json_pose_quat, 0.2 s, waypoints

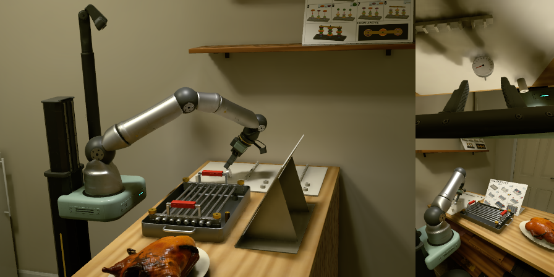R 445 369 71, -59 0 -81, -1 -100 1, 54. Base. Camera 1052 -1711 690, -31 92 -23, 95 31 -4
{"arm": {"position": [0.445, 0.369, 0.071], "rotation": [0.001, 0.952, -0.005, -0.307], "gripper": 0.054}, "base": [0.000, 0.000, 0.000]}

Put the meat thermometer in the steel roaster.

{"arm": {"position": [0.446, 0.370, 0.051]}}
